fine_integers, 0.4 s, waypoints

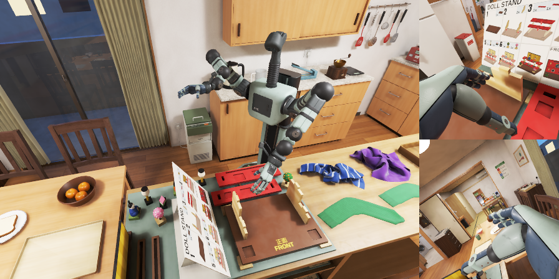R 586 -135 459, 87 49 -8, 49 -87 8, 81, tips 13 -10 103, 18 89 104, 3 90 105, -11 90 102. L 595 319 188, 30 -45 -84, -84 -54 -1, 81, tips 12 11 103, 18 -88 104, 3 -89 106, -10 -90 102. Base. Camera 1157 672 942, -51 -59 -62, -74 67 -3
58585,-13515,45885,-20253,-6140,-19093,8060,1252,-1035,10329,1776,8898,10428,330,8962,10528,-1056,8989,10218,59548,31907,18822,24410,-13422,7286,8060,1244,1056,10307,1786,-8845,10448,343,-8923,10579,-1042,-8966,10240,0,0,0

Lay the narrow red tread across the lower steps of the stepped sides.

58603,-13636,45858,-20240,-6137,-19099,8060,1251,-1032,10330,1776,8897,10428,329,8961,10529,-1056,8988,10219,56842,26955,13521,28677,-9698,3923,8060,1252,1046,10311,1779,-8831,10464,350,-8865,10574,-1036,-8962,10244,0,1,-1
